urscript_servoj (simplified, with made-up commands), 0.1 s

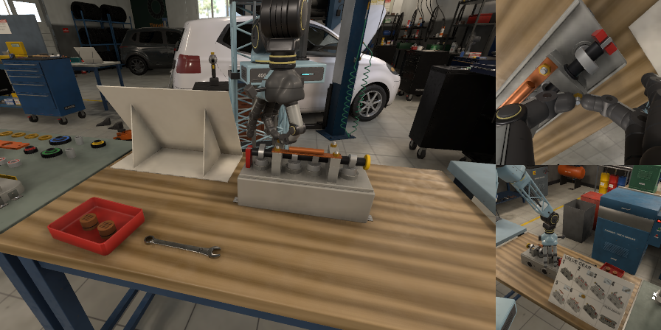R joints -7 36 -24 111 26 38 125, 659 -123 157, 0 3 -100, -93 -36 -1, 6, tips 0 -16 158, 30 98 175, 0 14 160, -30 97 175. Torso joints 578. Base. Camera 1221 -312 394, -87 16 -47, 18 98 0
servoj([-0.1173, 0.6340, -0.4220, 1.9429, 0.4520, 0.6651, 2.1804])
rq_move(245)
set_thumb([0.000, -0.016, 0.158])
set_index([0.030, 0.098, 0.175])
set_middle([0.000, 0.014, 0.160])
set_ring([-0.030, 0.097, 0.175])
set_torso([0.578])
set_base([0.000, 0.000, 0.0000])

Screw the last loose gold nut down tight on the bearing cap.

servoj([-0.1175, 0.6380, -0.4215, 1.9418, 0.4522, 0.6634, 2.1801])
rq_move(255)
set_thumb([0.000, -0.006, 0.152])
set_index([0.030, 0.096, 0.176])
set_middle([0.000, -0.003, 0.151])
set_ring([-0.030, 0.095, 0.176])
set_base([0.000, 0.000, 0.0001])
